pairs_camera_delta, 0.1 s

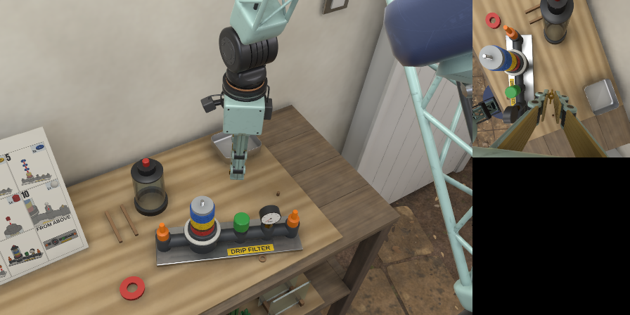R 3 25 1105, -6 69 72, 0 -72 69, 16. Base. Camera 1805, 5 -68 -73

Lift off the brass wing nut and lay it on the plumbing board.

position x=+7 y=+13 z=+36 rotation rx=-0.2 ry=+13.5 rz=+14.1 grip=-16
